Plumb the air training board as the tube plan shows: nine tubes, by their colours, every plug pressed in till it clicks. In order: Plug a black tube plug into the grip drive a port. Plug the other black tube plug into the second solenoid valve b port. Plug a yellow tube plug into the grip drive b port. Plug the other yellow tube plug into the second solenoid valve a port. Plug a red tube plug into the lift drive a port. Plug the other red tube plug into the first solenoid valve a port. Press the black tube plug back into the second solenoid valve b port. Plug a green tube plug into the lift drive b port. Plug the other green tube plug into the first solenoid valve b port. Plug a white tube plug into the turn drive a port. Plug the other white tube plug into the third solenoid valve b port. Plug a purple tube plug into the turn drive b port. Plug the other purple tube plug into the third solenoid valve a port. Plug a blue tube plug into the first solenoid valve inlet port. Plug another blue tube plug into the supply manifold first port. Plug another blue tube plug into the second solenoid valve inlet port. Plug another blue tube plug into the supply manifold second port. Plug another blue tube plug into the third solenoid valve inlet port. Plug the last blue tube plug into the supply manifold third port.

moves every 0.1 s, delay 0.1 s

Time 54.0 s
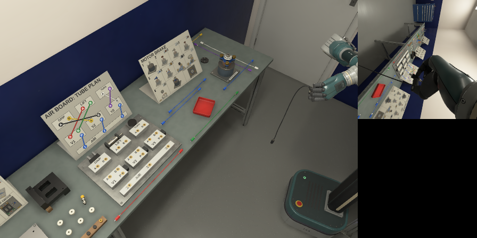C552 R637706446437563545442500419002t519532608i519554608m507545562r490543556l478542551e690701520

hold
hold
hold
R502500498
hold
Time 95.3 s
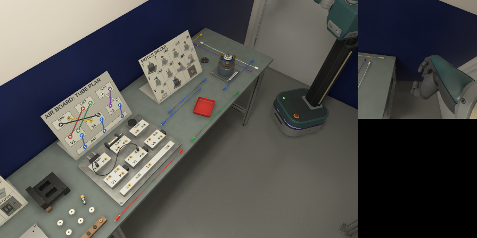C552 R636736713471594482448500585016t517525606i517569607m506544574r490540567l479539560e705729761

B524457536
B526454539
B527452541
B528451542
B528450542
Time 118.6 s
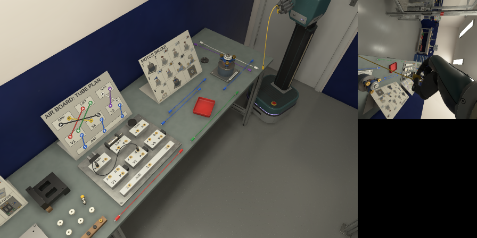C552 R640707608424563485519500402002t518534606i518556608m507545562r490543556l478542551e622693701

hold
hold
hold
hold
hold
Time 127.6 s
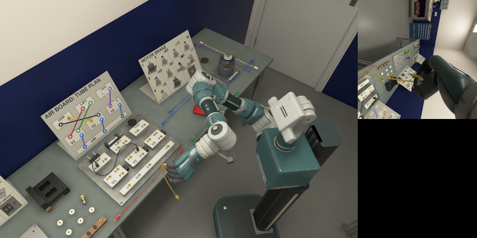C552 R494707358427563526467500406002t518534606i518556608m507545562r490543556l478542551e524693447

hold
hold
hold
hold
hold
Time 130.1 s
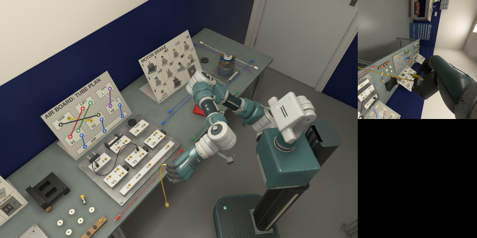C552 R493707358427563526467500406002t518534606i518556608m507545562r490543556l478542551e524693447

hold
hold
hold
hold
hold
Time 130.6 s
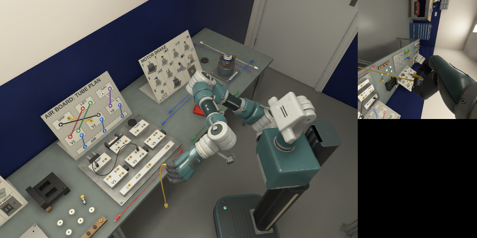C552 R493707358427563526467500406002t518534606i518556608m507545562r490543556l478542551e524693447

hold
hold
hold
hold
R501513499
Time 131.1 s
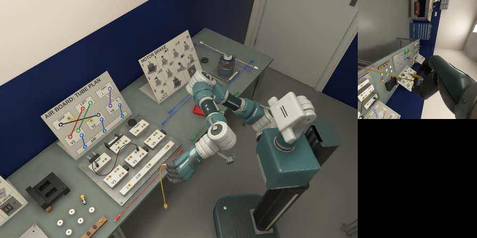C552 R493707358427563526467500406002t518534606i518556608m507545562r490543556l478542551e524693447

R501529500500500501500
R499543501
R499550501501500502500
R499555500e490524504
R499556500501499502500e490526504
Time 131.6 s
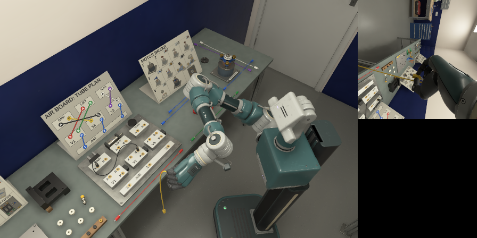C552 R493723358426562526467500406002t518534606i518556608m507545562r490543556l478542551e521701449

R499555501t500507497e490528504
R498555502500499501500e491529502
R496555504501500502500e492529504
R492554506501500502500
R487552510
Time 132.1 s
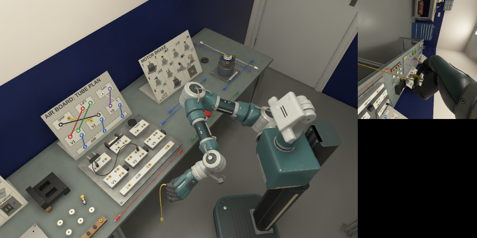C552 R491751360424560526468500405002t518534607i518556608m507545562r490543556l478542551e516715450

R481549515500499501500
R475543521500499502500e503527523
R471537524e506520526
R466530527501500501500t500508496i502492495
R463524530t500507497i502493496
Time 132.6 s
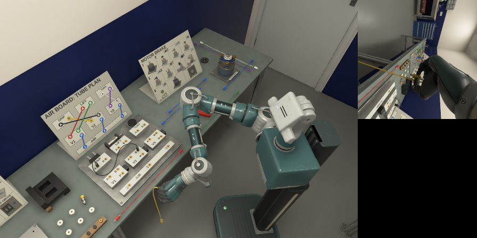C552 R480775368422558525469500405002t518534607i518556608m507545562r490543556l478542551e516729460

R460516532t500508496i501492495
R459511533t500507497
R458508533i501493496e511502523
R458506533e510499520
R458505533t501508496i502491495e508499515
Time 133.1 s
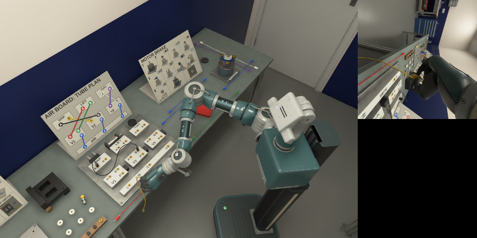C552 R459784385422558526469500405002t517534607i518556608m507546562r490543556l478542551e521734473

R458505534t501510495i502490494e507500512
R458506534t501512494i502488493e505499508
R458504534t501513493i502487492e502497503
R458503533t501512494i501489493
R458504533t502513492i499488492
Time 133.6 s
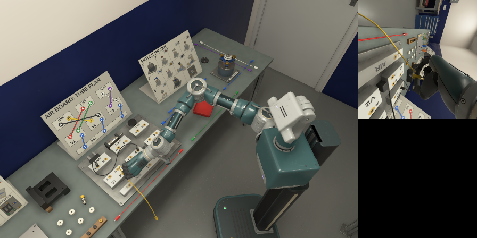C552 R436788403422558526469500405002t517534607i523556608m507546562r490543556l478542551e524733478

R458505533t502515491i499487491
R458505533t503515491i501486490
R460507532
R463509529t502516491i504484490
R473512521500500501500
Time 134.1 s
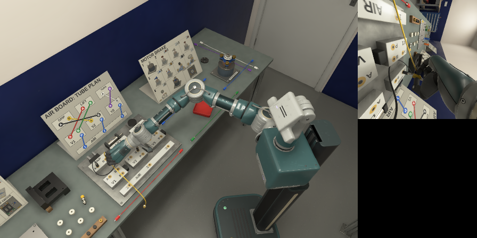C552 R413791421423558525469500405001t518534606i519556608m507546562r490543556l478542551e521730472

R483515513
R494514506
Rt501512494i503488492
Rt500508497i502492496
hold
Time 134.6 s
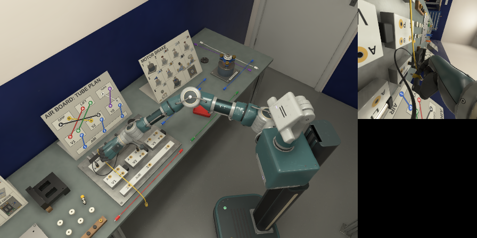C552 R404797427422558525469500405001t518534606i518556609m507546562r490543556l478542551e517730464

Ri502492495
Ri501491495
hold
hold
hold
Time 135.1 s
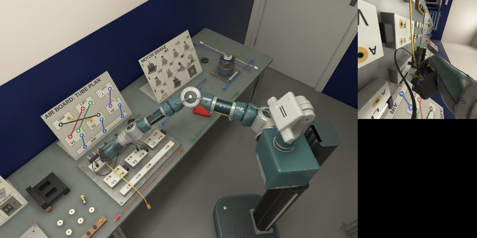C552 R404797427422558525469500405002t518534607i519556609m507546562r490543556l478542551e517730464

hold
hold
hold
R501506498
R499512498
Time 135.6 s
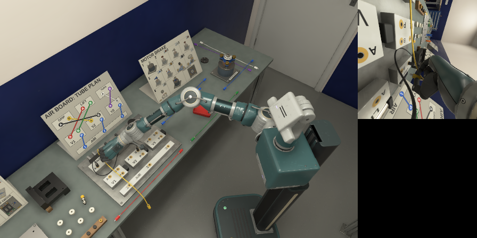C552 R404797427422558525469500405002t518534607i518556609m507546562r490543556l478542551e517730464

R498515498
R499513499
R501510499
R502507499
R502504499
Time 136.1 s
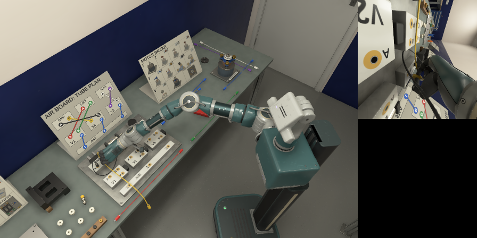C552 R403804427422558525469500405002t518534607i518556609m507546562r490543556l478542551e516736461

R502504498
R504503498
R506502498t501509495
R507501498t501511494i502489493
R507502498t502513493i503488492
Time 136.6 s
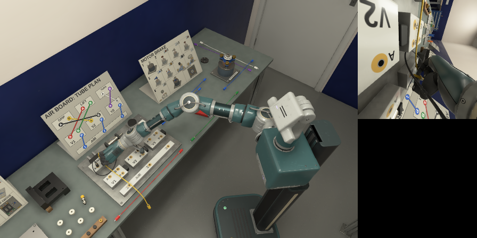C552 R403805427422557525469500405002t517534607i518556609m507546562r490543556l478542551e517738462

R507502498t502514492i503486491
R508502498t503516491i504485490
R507503498t503517490i504483488
hold
R505504499
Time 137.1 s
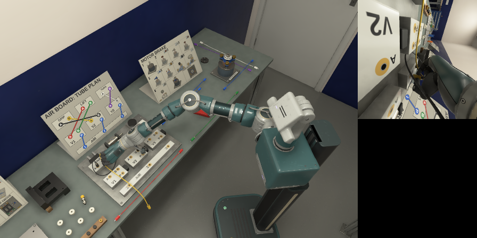C552 R405805426422557525469500405002t516534607i518557609m507546562r490543556l478542551e518739465

hold
hold
hold
hold
R505504500497500501500t505520488i505480486
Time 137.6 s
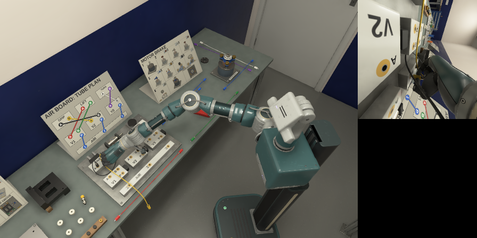C552 R405805426422557525469499405002t515534607i518557609m507546562r490543556l478542551e518740465

R506504501494500502500t505521487
R506505501495500501500
R505507501497500500500i505479485
R505509500
R505511500499500500500t505521486
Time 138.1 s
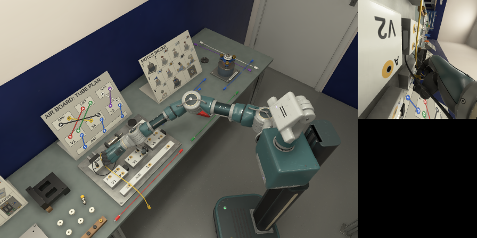C552 R405805426420557521469492405001t515535607i518557610m507546562r490543556l478542551e520745468

R504511500499500500500
R504512501
R504513501500500499500
R504515501
hold
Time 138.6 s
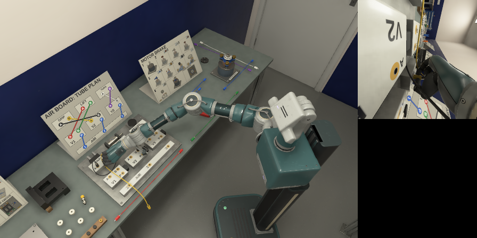C552 R406807426420556520469490405001t514535607i518557610m507546562r490543556l478542551e520748469

hold
R504507500
R504504500
hold
hold
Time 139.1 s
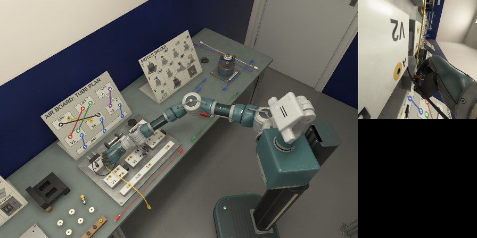C552 R405807426420557520469490405001t513535607i518557610m507546562r490543556l478542551e520747468

hold
R503502500t506518488i504481486m500499501r500499501
R503500499500500500500t505509495i502493493m500499505r500498503l500499501
R502499499t503495498i499507497m500499508r500497508l500499504
Rt502491500i498512498m499501507r500499505l501498505
R503499498t502490501i499512499m499500506r500500503
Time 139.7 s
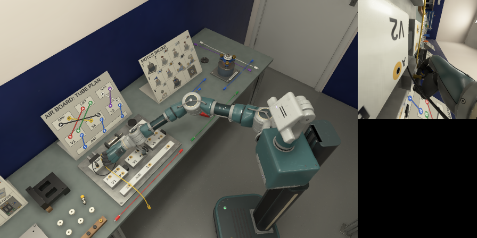C552 R405807426420557520469490405002t515535606i518559608m507544567r490541559l478541553e520747469

Rt501493501i499507500m500500502r500500502
Ri500502500m500500502l500500502
R504499499m500499502r500500502
R515495495i500499501r500500502l500500502
R527490491501501500500r500500502
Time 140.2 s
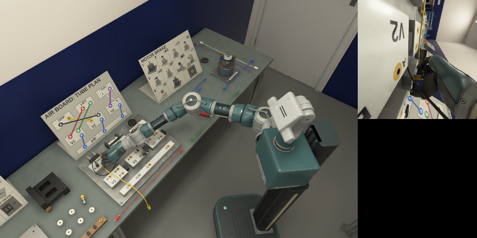C552 R406807426420557520469490405018t517524607i517570607m506544573r490541564l478539557e520748469

R534481484503505501500l501500501e520524526
R535473478505509503500l501500501e517524517
R537467471507511505500e510518507
R541466466508514506500e502512497
R547472462507513506500e497510490
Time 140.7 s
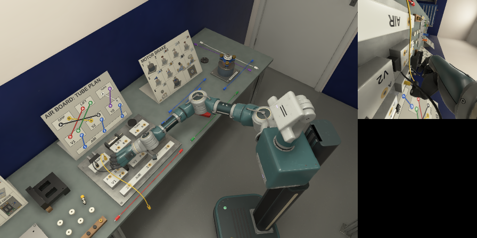C552 R422796418421552532460495409017t517524607i517569608m506543574r490541566l479539559e529758480

R553484460506510505500e495511486
R557497461504507503500e496514485
R559506461503504501500e496516482
R559512462502503500500e496518480
R559514462502502500500
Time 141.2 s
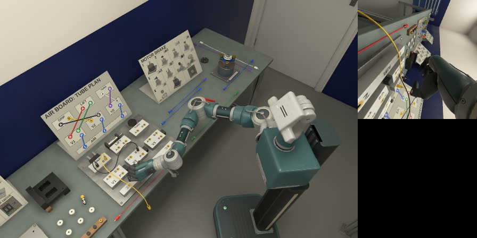C552 R449789399423543548446498416017t517524607i517569608m506543574r490541566l479539559e527764474

R559515462502502500500
R559515462502502500500
R557522463502502500500e499525462
R552533466e504527463
R542546472502501500500e510530468
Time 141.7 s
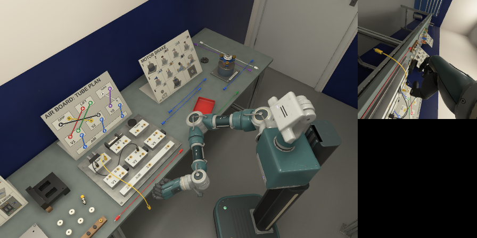C552 R478796381425542551443499418017t517524607i517569608m506543574r490541566l479539559e526776458

R531557480e515531476
R520562486e517528484
R513562491e517524488
R509554493e515519490
R506543495e512515492
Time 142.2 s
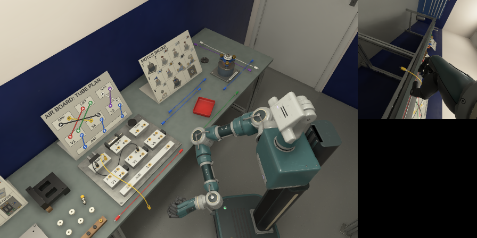C552 R493824372426541553442500419017t517524607i517569608m506543574r490541566l479539559e533791447

R504527497e508509495
R502512499
R501503499
hold
hold
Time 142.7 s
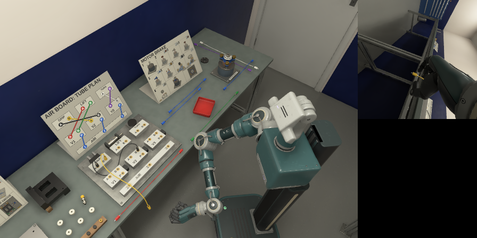C552 R494837370425541553442500418017t517524607i517569608m506543574r490541566l479539559e537795444

hold
hold
R501499499500500501500
R500500500
R500500500
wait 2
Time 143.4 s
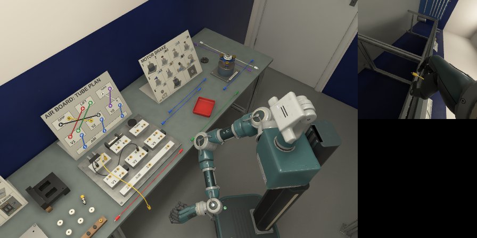C552 R494837370425540553442500418017t517524607i517569608m506543574r490541566l479539559e537795444

hold
R487500500498500497500
R471500500496500494500
R456499501495500491500e487485506
R450500502494500489500e485482505
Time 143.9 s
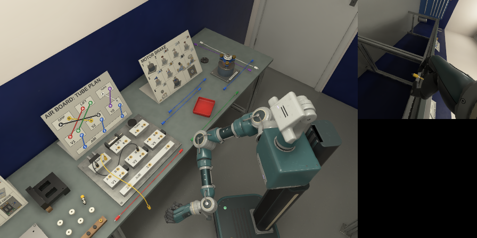C552 R486837370428546551442500418017t517524607i517569608m506543574r490541566l479539559e536793445

R450500504494500490500e486483504
R456501505495500492500e489486503
R467502508497500495500
R477503510
R486504509499499499500
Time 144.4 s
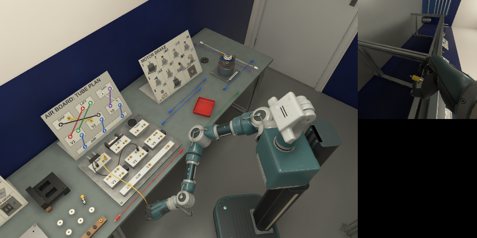C552 R464839373435560548442502419017t517524607i517569608m506543574r490541566l479539559e529786447

R490502507
R495501504
R499500501
hold
hold
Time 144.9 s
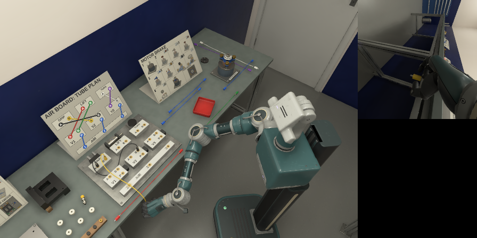C552 R460840376435560547443502418017t517524607i517569608m506543574r490541566l479539559e529785449

hold
hold
Rt500505500i500494500
hold
Ri501494500
Rt500502500i501494500
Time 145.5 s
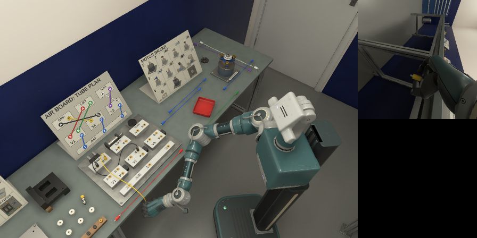C552 R460840376435560547443502418011t517528607i517565608m506543574r490541566l479539559e529785449

Rt500502500i501494500
Rt500502500i500494500
Rt500503499i500494499
Rt500504499i501494499
Rt501502499i501496498
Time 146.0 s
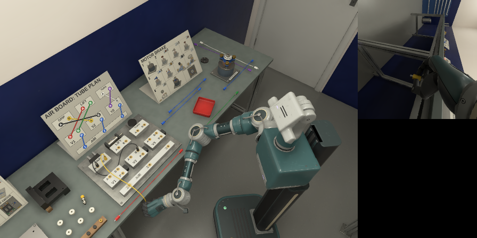C552 R460840376435560547443502418004t517531607i518557609m506543574r490541566l479539559e529785449

Rt501509496i502491495m500500498r500500498l500500498
Rt502515492i503486490m500500497r500500497
Rt502516491i503484490m500500497l500500497
Rt502516491m500500497r500500497
Rt501516491m500500497r500500497l501501498
